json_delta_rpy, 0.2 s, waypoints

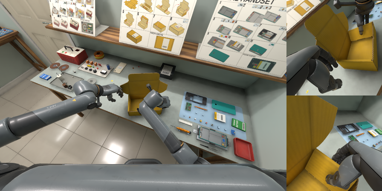R 502 -110 846, 25 20 -95, 25 -96 -14, 28, tips 18 21 123, 25 65 125, 6 67 125, -14 61 121. L 505 165 912, 10 -11 -99, -68 71 -15, 32, tips 17 -23 123, 26 -71 125, 6 -71 125, -15 -71 122. Base. Head 0 54. Camera 122 0 1470, 58 0 -81, 0 -100 0

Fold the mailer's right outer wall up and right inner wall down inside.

{"right": {"position": {"x": 0.5, "y": 1.7, "z": -6.3}, "rotation": {"roll": -1.5, "pitch": 2.5, "yaw": 0.0}, "grip": 0.30, "thumb": {"thumb_x": -0.2, "thumb_y": -0.7, "thumb_z": 0.0}, "index": {"index_x": 0.0, "index_y": 0.0, "index_z": -1.0}, "middle": {"middle_x": 0.0, "middle_y": 0.4, "middle_z": -1.4}, "ring": {"ring_x": 0.1, "ring_y": 0.8, "ring_z": 0.0}}, "left": {"position": {"x": -0.1, "y": -0.8, "z": -0.3}, "rotation": {"roll": 0.0, "pitch": 0.1, "yaw": 0.0}, "thumb": {"thumb_x": 0.0, "thumb_y": -0.1, "thumb_z": 0.0}, "index": {"index_x": 0.4, "index_y": -0.6, "index_z": -0.2}, "middle": {"middle_x": 0.0, "middle_y": 0.4, "middle_z": -0.5}, "ring": {"ring_x": 0.1, "ring_y": 0.0, "ring_z": 0.0}}, "head": {"pan": 0.0, "tilt": -0.3}}
